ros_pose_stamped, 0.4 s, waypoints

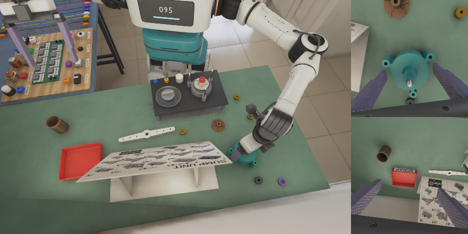R 418 -320 1125, 46 14 -88, -30 95 0, 128. L 522 375 859, 0 0 -100, -65 76 0, 106. Base. Camera 769 166 1572, -43 -11 -90, -18 98 -3
right_pose: {position: {x: 0.4183, y: -0.3205, z: 1.1245}, orientation: {x: -0.146, y: 0.958, z: 0.036, w: 0.245}}
right_gripper: {position: 0.1280}
left_pose: {position: {x: 0.5219, y: 0.3748, z: 0.8593}, orientation: {x: 0.349, y: -0.937, z: 0.001, w: 0.001}}
left_gripper: {position: 0.1060}
base: {forward: 0.0000, left: 0.0000, turn_left: 0.000}

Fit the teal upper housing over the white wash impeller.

right_pose: {position: {x: 0.4181, y: -0.3203, z: 1.1245}, orientation: {x: -0.146, y: 0.958, z: 0.036, w: 0.245}}
left_pose: {position: {x: 0.5223, y: 0.3749, z: 0.8335}, orientation: {x: 0.349, y: -0.937, z: 0.001, w: 0.000}}
base: {forward: 0.0002, left: 0.0000, turn_left: 0.000}
